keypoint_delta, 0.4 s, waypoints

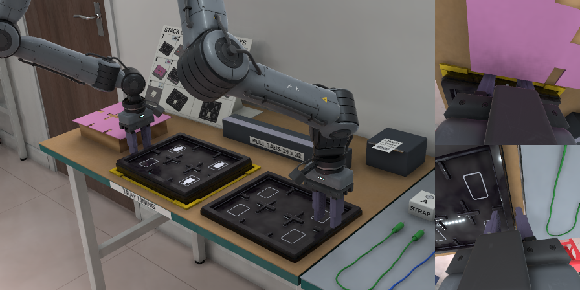R 197 683 1050, 0 100 0, 69 0 -72, 32. L -278 710 1526, 0 100 0, 67 0 74, 42. Base. Camera 732, -3 42 90, 100 7 0

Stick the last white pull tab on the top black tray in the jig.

R500500500 L497511505499500497499499497
